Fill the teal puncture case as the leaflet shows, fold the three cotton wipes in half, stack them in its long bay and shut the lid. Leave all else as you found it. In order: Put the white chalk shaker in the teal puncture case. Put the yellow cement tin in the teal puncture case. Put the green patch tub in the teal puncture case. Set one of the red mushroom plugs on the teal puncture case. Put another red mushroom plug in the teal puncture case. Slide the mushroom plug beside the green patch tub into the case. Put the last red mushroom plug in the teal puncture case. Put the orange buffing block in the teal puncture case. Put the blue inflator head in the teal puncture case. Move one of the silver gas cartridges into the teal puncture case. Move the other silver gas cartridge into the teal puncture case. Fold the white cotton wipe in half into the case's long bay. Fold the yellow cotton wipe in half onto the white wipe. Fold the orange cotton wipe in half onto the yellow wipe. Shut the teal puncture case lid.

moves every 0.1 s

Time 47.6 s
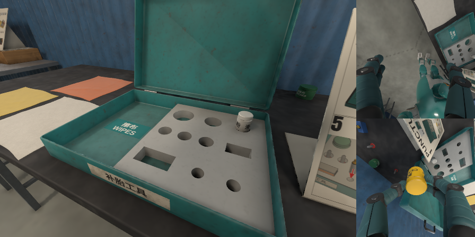C532 R575471326488597519418501442034t500474645i512525647m488526646e635443270 L403439273500600500585500553126t500575645i512426647m488426647e405415208 E469532

hold
R500500500
hold
R498500499
R485501498500502500500
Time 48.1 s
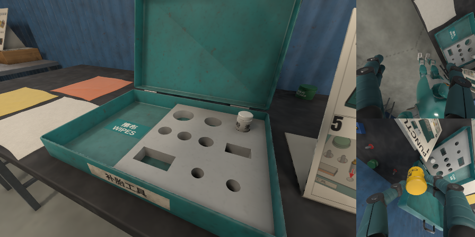C532 R573471326487598518418500443034t500474645i512525647m488526646e634443271 L404439273500600500585500553126t500575645i512426647m488426647e405415208 E469532

R471502496500504500500
R463504496500504500500
R461505497500504500500
R462506498499505500500
R462506498499505500500
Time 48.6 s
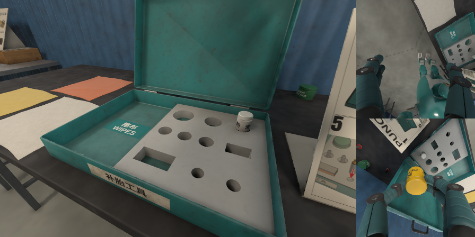C532 R553474324490598518413500451034t500474645i512525647m488526646e626439283 L404439273500600500585500553126t500575645i512426647m488426647e405415208 E469532

R463508499500505500500
R466509499500505500500e478492522
R469513500499504500500e479492519
R473516501500504500500
R478522503500503500500
